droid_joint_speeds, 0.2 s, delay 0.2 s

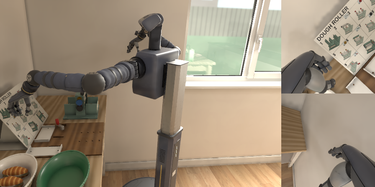R joints 80 74 -42 120 -100 97 -139, 446 -336 420, 1 0 -100, 100 0 1, 96, tips 15 -12 123, 21 106 124, 4 106 125, -13 107 122, -28 104 102. L joints 79 107 -84 98 79 -51 22, 385 652 241, 0 0 -100, -89 -45 0, 24, tips 15 -27 125, 21 -66 126, 4 -66 125, -12 -67 122, -28 -69 110. Torso joints 819. Base. Camera -656 1133 731, 53 -77 -34, -81 -58 4

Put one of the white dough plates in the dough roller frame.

[0.02, -0.02, 0.00, 0.02, -0.01, 0.03, 0.03, 0.00, 0.000, 0.000, 0.000, 0.000, 0.000, 0.000, 0.000, 0.000, 0.000, 0.000, 0.000, 0.000, 0.000, 0.000, 0.000, 0.00, 0.00, -0.01, -0.03, 0.03, 0.02, -0.04, 0.75, 0.000, 0.000, 0.000, 0.000, 0.000, 0.000, 0.000, 0.000, 0.000, 0.000, 0.000, 0.000, 0.000, 0.000, 0.000, 0.000, 0.003, 0.000, 0.00]
